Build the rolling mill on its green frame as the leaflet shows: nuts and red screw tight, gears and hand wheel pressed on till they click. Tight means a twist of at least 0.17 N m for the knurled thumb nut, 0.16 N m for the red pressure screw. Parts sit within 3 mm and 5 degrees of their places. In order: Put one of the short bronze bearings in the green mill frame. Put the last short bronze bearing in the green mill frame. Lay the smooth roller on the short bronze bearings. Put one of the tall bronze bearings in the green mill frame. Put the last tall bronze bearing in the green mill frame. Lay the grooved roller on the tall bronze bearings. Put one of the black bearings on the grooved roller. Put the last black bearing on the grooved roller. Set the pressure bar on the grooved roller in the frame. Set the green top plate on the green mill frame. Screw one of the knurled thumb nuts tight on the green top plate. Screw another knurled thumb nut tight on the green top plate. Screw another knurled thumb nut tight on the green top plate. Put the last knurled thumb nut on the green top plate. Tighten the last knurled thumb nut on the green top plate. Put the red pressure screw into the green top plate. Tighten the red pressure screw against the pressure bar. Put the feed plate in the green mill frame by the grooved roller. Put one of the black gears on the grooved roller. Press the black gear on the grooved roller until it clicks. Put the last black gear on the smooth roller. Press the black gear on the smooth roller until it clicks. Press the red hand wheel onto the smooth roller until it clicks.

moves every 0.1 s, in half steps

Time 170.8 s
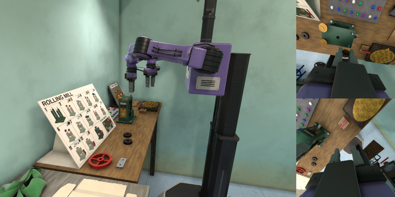C514 R504558557500600500575500567040e557501622 L473565537500600499517501599022e492495456

L490532523
hold
hold
hold
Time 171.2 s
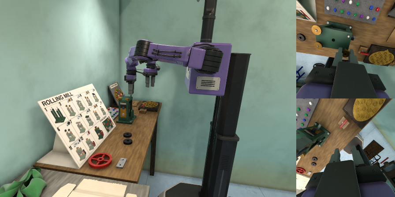C514 R504558557500600500575500567040e557501622 L472569540499600501517499599022e493498460

hold
hold
hold
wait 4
L500500500498502501500
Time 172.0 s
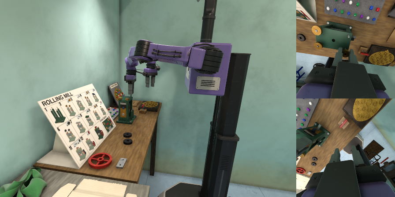C514 R504558557500600500575500567040e557501622 L472569540499600501517500599022e493498459

hold
L500502500
L500504500
L500506500
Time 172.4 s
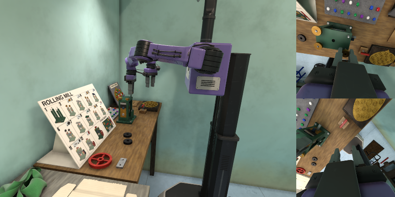C514 R504558557500600500575500567040e557501622 L472569540499600500518500598022e493498460

L500506500
L500508500
L500510500
L500512500
